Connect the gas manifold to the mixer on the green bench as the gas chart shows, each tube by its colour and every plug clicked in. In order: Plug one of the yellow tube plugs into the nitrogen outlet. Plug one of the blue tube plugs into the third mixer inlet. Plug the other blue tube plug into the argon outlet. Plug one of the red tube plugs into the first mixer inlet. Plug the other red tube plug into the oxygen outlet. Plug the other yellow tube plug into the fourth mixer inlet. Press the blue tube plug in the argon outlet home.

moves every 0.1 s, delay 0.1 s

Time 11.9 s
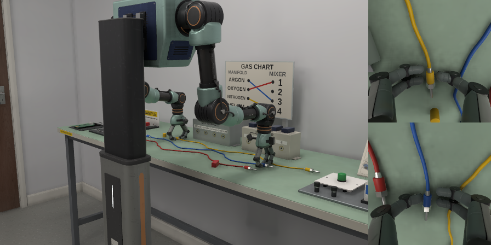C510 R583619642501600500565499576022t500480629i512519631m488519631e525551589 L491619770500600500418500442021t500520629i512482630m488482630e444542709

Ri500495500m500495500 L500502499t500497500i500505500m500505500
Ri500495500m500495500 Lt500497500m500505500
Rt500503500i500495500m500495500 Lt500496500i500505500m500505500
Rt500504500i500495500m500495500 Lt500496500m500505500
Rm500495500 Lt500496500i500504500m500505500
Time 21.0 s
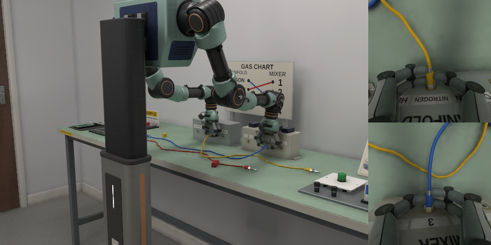C510 R593609679491599510426486565006t500486628i512510630m488510630e543540616 L535609743500600500441500581007t500514628i512490630m488490630e473540692

R500499500t500509495i500493496m500492496 L499499499t500491495i500506496m500507496
Rt500499500i500504499m500503499 Lt500501499i500496499m500497499
R500497499t500492501i500511500m500510500 L499497499t500508501i500489500m500490500
R499487496t500491501i500512500m500511500 L497487497t500509502i500488501m500489500
R497477492t500492501 L494476496500499500500t500508502m500491501
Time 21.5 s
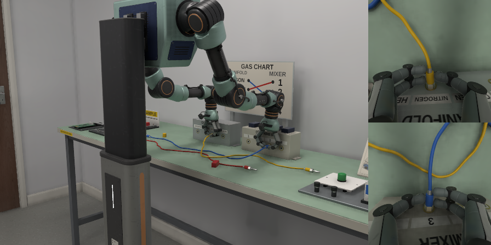C510 R594608678491599510426486565021t500480629i512518630m488518630e543540616 L535608743500600500441500581021t500520629i512482630m488482630e473540692

R497474486500504500500t500497500i500504500 L488472499500495500500t500503501i500496501
R497477481499509500500m500501500 L482476504500491500500i500499500m500499500
R498482479498514500500 L478482511500486500500
R498488479498517500500 L476489514500482500500
R499491478498519501500 L475492517500480500500
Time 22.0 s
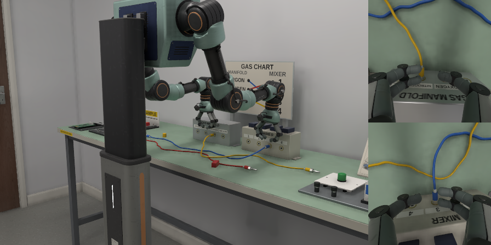C510 R593597670493599510438488578028t500477629i512522630m488522631e539544609 L526597746501600500427500569028t500523630i512478630m488478631e466543692

R500492476498520500500 L474492517500480500500
R500492475498520500500 L474492516500480500500
R499492475498520500500 L474492516500480500500t500500499
R499492476498519500500 L475492516500480500500
R499492476498519500500 L475492516500480500500
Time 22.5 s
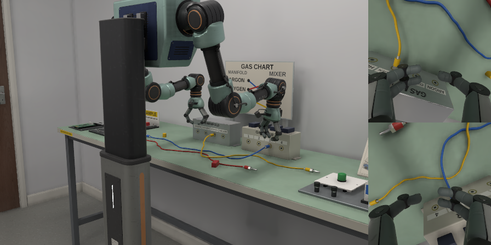C510 R593594658496600509469490595028t500477629i512522630m488522631e537547599 L513594755500600501408500539028t500523629i512478630m488478631e456544699

R500493475498520500500 L474492517499480500500
R500492476498520501500 L474492517499481500500
R500492476498519501500 L474492516500481500500
R500492476498519500500 L475492516500480500500
R499492475498519500500 L474492516500480500500
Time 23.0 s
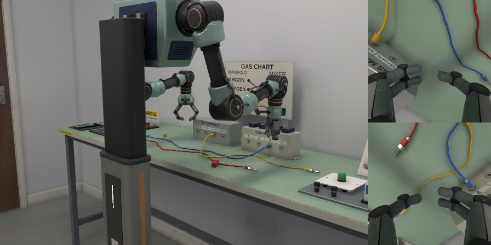C510 R593590645498600506504494600028t500477629i512522630m488522631e538549588 L500590763500600500400500504028t500523629i512478630m488478631e444542707

R499492476498520500500 L474491516500480500500
R500492476498520500500 L474492516500480500500
R500492476498519500500 L475492517500480500500
R500493475498519500500 L474492517500480500500
R500493475498520500500 L474492516500480500500
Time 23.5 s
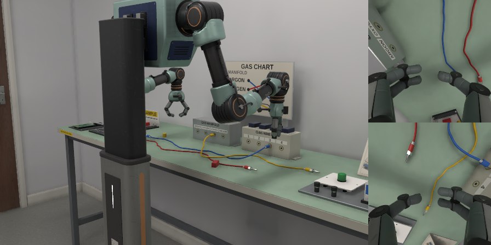C510 R593586633500600503537497593028t500477629i512522630m488522631e540548576 L487586772500600500405500469028t500523629i512478630m488478631e432538715

R500492476498520500500 L474492515500481500500
R500492477499518500500 L475492515500482500500
R500494480499515501500 L479493513500484500500
R500495485499511501500 L485495509500488500500
R500497491499507500500 L492497505
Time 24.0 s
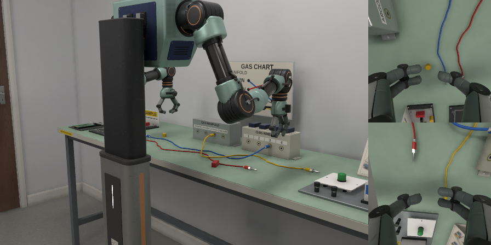C510 R594583623500600501563499578028t500477629i512522630m488522631e544544563 L476583780500600500418500442028t500523629i512478630m488478631e423532721

L497498502500498500500
hold
hold
B499501500
B495508500
B488521500
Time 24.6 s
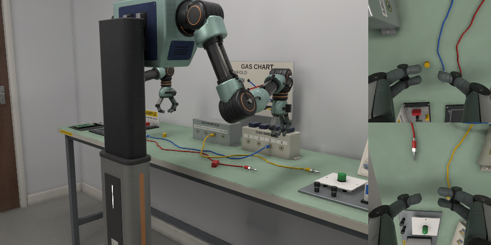C510 R593583622500600500565500576028t500477629i512522630m488522631e543544563 L475583780500600500420500441028t500523629i512478630m488478631e421532721

B480535500
B474544500
B472547501
B475543501
B480535500
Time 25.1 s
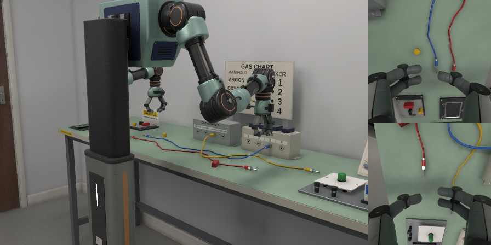C510 R571582629501600500564499576028t500477629i512522630m488522631e520544570 L452583787500600500420500441028t500523629i512478630m488478631e398532728

B489519500
hold
hold
hold
hold
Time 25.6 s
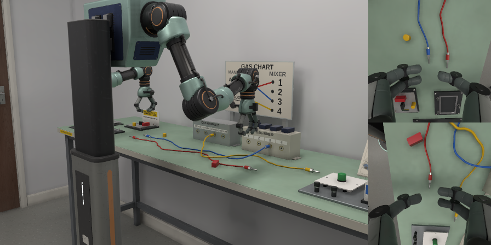C510 R565583631500600500564500576028t500477629i512522630m488522631e515544571 L447583789500600500420500441028t500523629i512478630m488478631e394532730

hold
hold
hold
hold
hold
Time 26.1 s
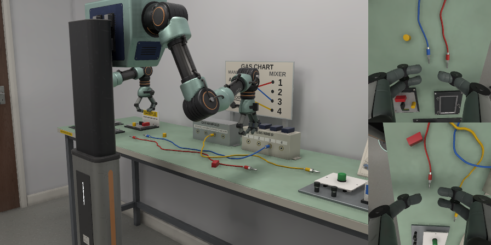C510 R564583632501600500564499577028t500477629i512522630m488522631e515544572 L445583789500600500420500441028t500523629i512478630m488478631e393532730

hold
L499499499
R498503499e500505501 L498503499e501505500
R498511499e500512501 L498511499e501512500
R499520499e500519501 L499519499e502519500
